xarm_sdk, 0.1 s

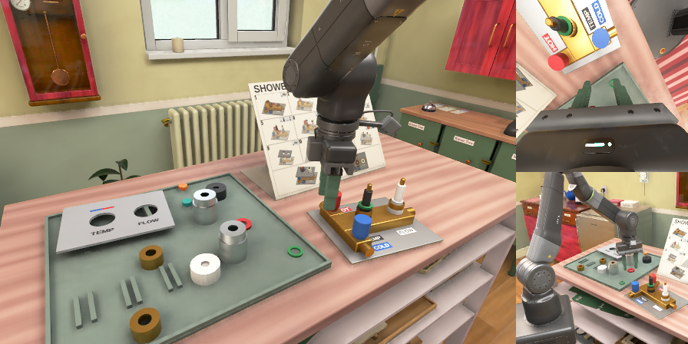R 470 127 119, 0 0 -100, -100 -1 0, 42. Base. Camera -36 252 418, 89 1 -45, 3 -100 3
arm.set_servo_cartesian([470.2, 127.2, 118.7, 180.0, -0.1, -89.5])
arm.set_gripper_position(321)
base.move(0.0, 0.0, 0.0)

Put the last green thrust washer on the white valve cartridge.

arm.set_servo_cartesian([447.6, 163.3, 87.6, 179.9, -0.1, -88.7])
base.move(-0.1, 0.0, 0.0)
